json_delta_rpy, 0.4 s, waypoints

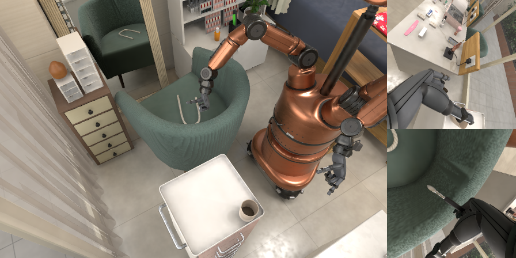R 599 -271 811, 86 0 -51, -37 68 -63, 50, tips 14 -26 96, 19 38 45, 4 37 42, -10 36 44. L 438 387 1049, 98 4 -20, 17 -71 68, 61, tips 13 11 103, 13 -89 104, 5 -36 62, -8 -34 56. Camera 1000 491 1971, -25 -49 -84, -87 49 -3

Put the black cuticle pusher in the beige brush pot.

{"right": {"position": {"x": 27.3, "y": 71.8, "z": 64.3}, "rotation": {"roll": 6.4, "pitch": -3.1, "yaw": -1.1}, "thumb": {"thumb_x": 0.8, "thumb_y": 0.1, "thumb_z": 0.0}, "index": {"index_x": 0.1, "index_y": 1.2, "index_z": -0.6}, "middle": {"middle_x": 0.0, "middle_y": 1.4, "middle_z": 0.0}, "ring": {"ring_x": -0.1, "ring_y": 1.0, "ring_z": -0.5}}, "left": {"position": {"x": -0.2, "y": 0.1, "z": 0.0}, "thumb": {"thumb_x": 0.0, "thumb_y": 0.3, "thumb_z": 0.5}, "index": {"index_x": 0.0, "index_y": 0.0, "index_z": 0.1}, "middle": {"middle_x": 0.0, "middle_y": -0.1, "middle_z": 0.0}, "ring": {"ring_x": 0.0, "ring_y": 0.0, "ring_z": 0.1}}}
